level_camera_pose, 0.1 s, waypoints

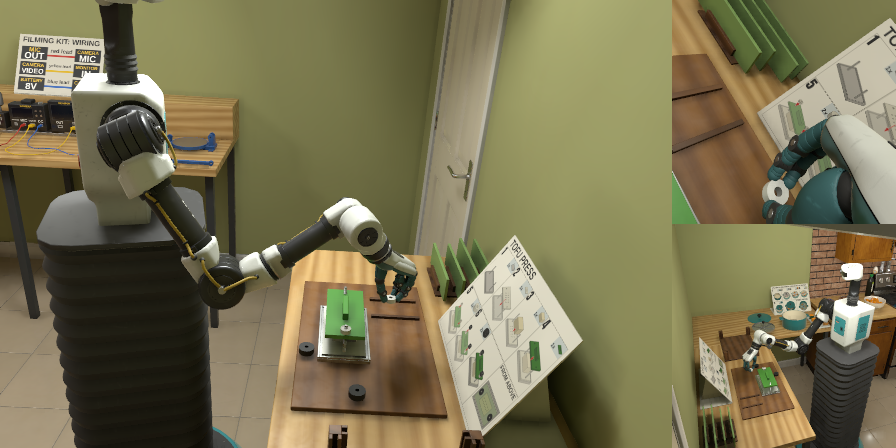R 168 666 1083, 1 100 0, 88 -1 48, 16, tips 15 29 125, 24 59 126, 6 61 125, -10 43 56, -22 42 50. Base. Camera 816, 3 42 91, 100 -6 0
R542667521501600500588499548016t500500500i500500500m500500500r500500500l500500500 B500500500

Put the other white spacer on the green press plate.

R543667520500600501588499547001t503513497i498490496m500496499l501500500 B493513500
